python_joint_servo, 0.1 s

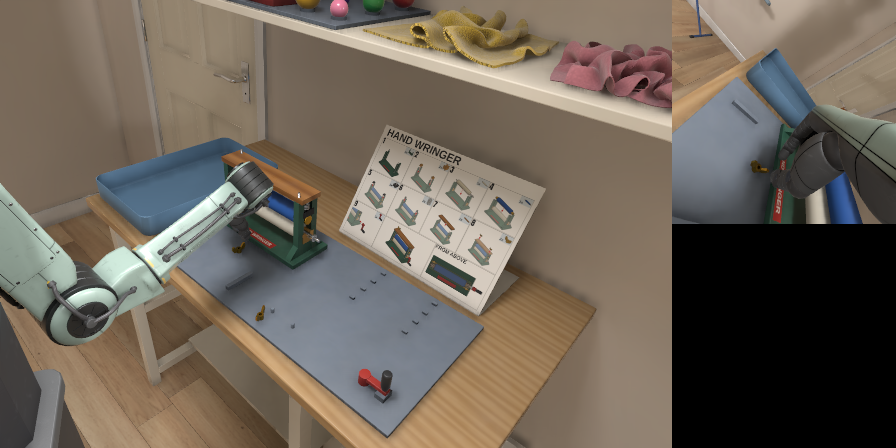R joints 61 12 96 40 -83 -82, 455 -400 72, 21 -26 -94, 94 33 12, 8, tips 19 36 149, 21 75 150, 8 53 89, -13 48 79. Torso joints 727. Base. Camera -455 -267 713, 77 -32 -56, -34 -94 6
arm.servo_j([1.073, 0.201, 1.684, 0.701, -1.443, -1.429])
arm.gripper.move(0.008)
arm.move_thumb(0.019, 0.036, 0.149)
arm.move_index(0.021, 0.075, 0.150)
arm.move_middle(0.008, 0.053, 0.089)
arm.move_ring(-0.013, 0.048, 0.079)
torso.move(0.727)
base.move(0.000, 0.000, 0.000)

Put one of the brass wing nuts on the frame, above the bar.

arm.servo_j([1.075, 0.208, 1.648, 0.711, -1.433, -1.450])
arm.gripper.move(0.009)
arm.move_index(0.020, 0.076, 0.150)
arm.move_middle(0.008, 0.053, 0.090)
